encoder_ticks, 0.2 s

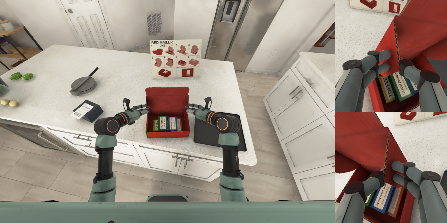R joints -3 -3 121 32 -65 77, 550 -113 182, 75 50 -44, 39 -87 -32, 1, tips 0 -9 147, 12 9 146, -12 10 146. L joints -4 -3 123 31 -64 77, 545 115 181, 76 -48 -44, -37 -87 32, 2, tips 0 10 146, 12 -8 146, -12 -10 147. Torso joints 847. Base. Head 0 52. Camera 125 0 687, 62 0 -79, 0 -100 0
2018,2018,3429,2412,1313,2920,1,0,-9,147,12,9,146,-12,10,146,2001,2011,3444,2397,1321,2927,2,0,10,146,12,-8,146,-12,-10,147,847,0,0,2048,2047,2639

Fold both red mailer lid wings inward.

1952,2004,3415,2467,1433,2838,0,0,4,141,12,2,143,-12,-3,142,1937,1989,3430,2447,1441,2843,0,0,-3,140,12,0,143,-12,1,143,846,0,0,2048,2047,2639
